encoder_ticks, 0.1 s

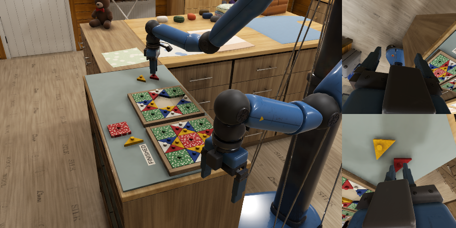R joints 75 33 64 0 -97 -25, 222 -744 934, -1 0 -100, -77 -64 0, 23. L joints -10 39 76 0 -114 10, 632 118 1052, 0 0 -100, 0 -100 0, 94. Torso joints 776. Base. Camera 1080 471 1610, -53 -66 -54, -78 62 2
2900,2420,2780,2045,943,1764,23,1933,2487,2907,2047,749,2161,94,776,0,0,2048

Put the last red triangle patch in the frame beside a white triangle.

2901,2422,2746,2045,977,1758,23,1933,2487,2908,2047,749,2161,94,776,0,0,2048
